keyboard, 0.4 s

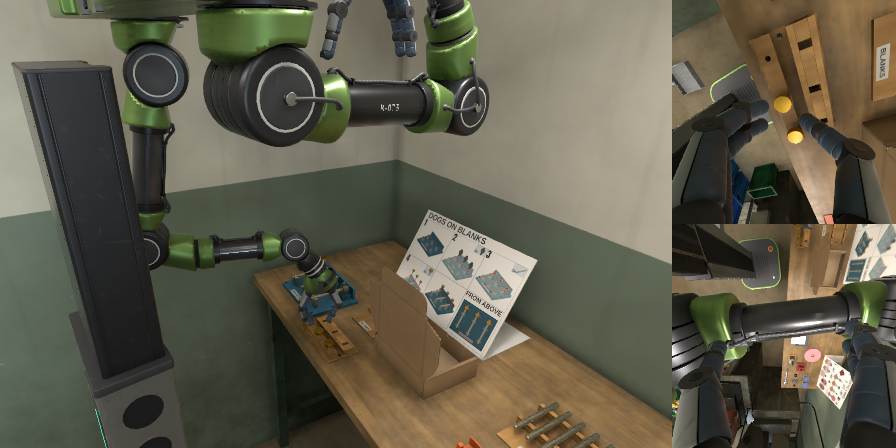R 49 11 683, 0 100 0, 80 0 60, 126, tips 0 -75 146, 12 74 147, -12 74 147. L -45 706 1005, -3 100 0, 100 3 7, 33, tips 0 26 145, 12 -24 147, -12 -25 146. Base. Camera 1642, 0 39 92, 100 0 0

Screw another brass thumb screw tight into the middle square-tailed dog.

L> f28
